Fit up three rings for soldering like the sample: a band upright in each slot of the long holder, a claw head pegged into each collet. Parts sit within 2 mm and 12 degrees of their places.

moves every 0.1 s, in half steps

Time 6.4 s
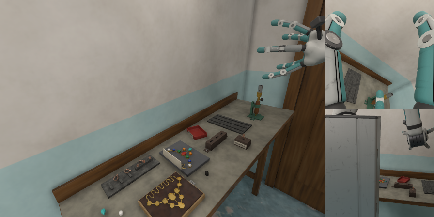C523 R596517395443507582582515555158t500410647i585472647m553573647r447573647l415472647e619420303

hold
B502505500
B507517500
B512531500
R489498495 B516542500
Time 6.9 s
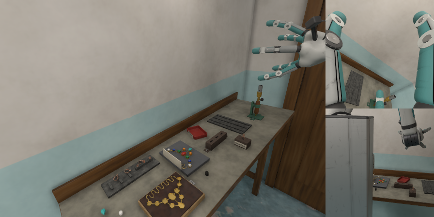C523 R588517391443507582582516556158t500410647i585472647m553573647r447573647l415472647e612420300

B518546500
B517542500
B512531500
B506515500
hold
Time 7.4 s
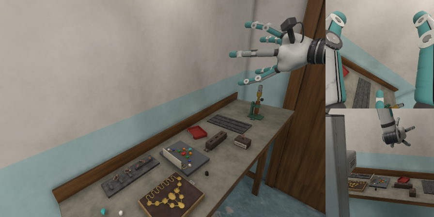C523 R569517383443507582582515555158t500410647i585472647m553573647r447573647l415472647e594420292

hold
hold
hold
hold
hold
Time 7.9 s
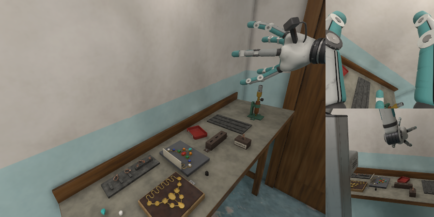C523 R571517384443507582582515555158t500410647i585472647m553573647r447573647l415472647e594420292

hold
hold
Ri501500500l499500500
Ri506498497l494498497
Ri514496493l486496493
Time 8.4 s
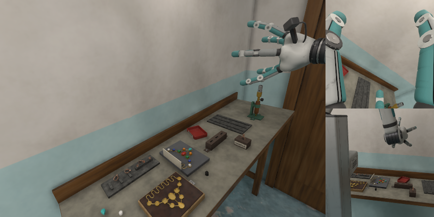C523 R571517384443507582582515555158t500410647i589471645m553573647r447573647l411471645e594420292

Ri517494490l483494490
Ri519494487l481494487
Ri514495490l486495490
Ri510497492l490497492
hold
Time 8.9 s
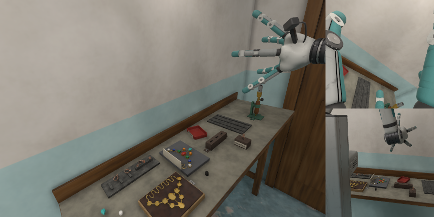C523 R571517384443507582582515555158t500410647i611464630m553573647r447573647l389464630e594420292

hold
R477512494490488500500t500502500m499498500r501498500
R450526487478474500500t500506500m497495500r503495500
R429538482471464497500t500509500m495493500r505493500
R416546480464456492500t500510500m494492500r506492500
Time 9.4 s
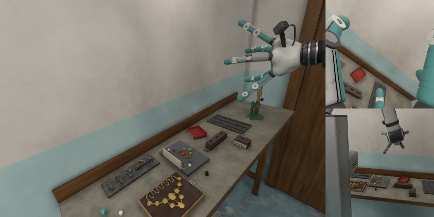C523 R559524380428521566569525568148t500418647i613464629m548566647r452566647l387464629e593420293

R410548479463454486500t500509500m494492500r506492500
R408548477466454479500t500507500m494492500r506492500
R406548478471454472500t500506500m494491500r506491500
R406548478474454467500t500505500m493491500r507491500
R406548478479456463500t500506500m493491500r507491500
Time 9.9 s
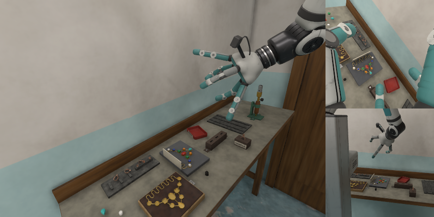C523 R533539373418554521544533584119t500429647i613464629m539553647r461553647l387464629e585423299

R406548478483458461500t500507500m493491500r507491500
R406548478490462459500t500508500m494491500r506491500
R405548475498464457500t500508500m497496500r503496500
R405548472504466459500t500508500m497496500r503496500
R405548472509468460500t500508500
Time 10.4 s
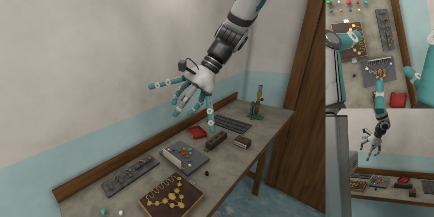C523 R507554366443582494524523594096t500441647i613464629m532544647r468544647l387464629e569427305

R405548472514470463500t500503500m499499500r501499500
R405548472519472467500t500502499i499500501m497496499r503496499l501500501
R407550472522474472500t500501500i500500499m499499500r501499500l500500499
R407550472524476476500t500501500
R407550472527478480500t500505500i499500500m498498500r502498500l501500500
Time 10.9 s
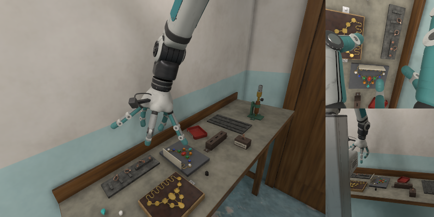C523 R481568359470595501503500600090t500445647i610464632m530542647r470542647l390464632e548434305

R407550472528478485500t500501500i502499498m501500500r500501500l498499498
R410550471527480492500t500502500i502499498m501501500r499501500l498499498
R413548474527482497500m501501500r499501500
R432538479520486499500i504499496l496499496
R454526485513490502500
